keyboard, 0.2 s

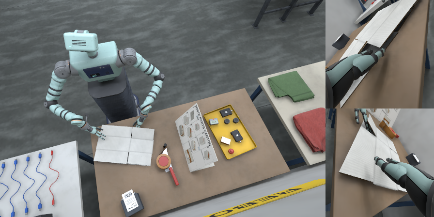R -555 1433 472, 1 100 0, 84 0 -54, 41, tips 58 73 72, 29 123 78, 4 132 82. L -219 1491 565, -9 100 5, 36 -1 93, 42, tips 58 -73 73, 29 -123 78, 4 -133 81. Base. Camera 1480, -2 90 43, 100 2 0

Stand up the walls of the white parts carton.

R> a43 f8 w7 L> x15 middle 1 0 1
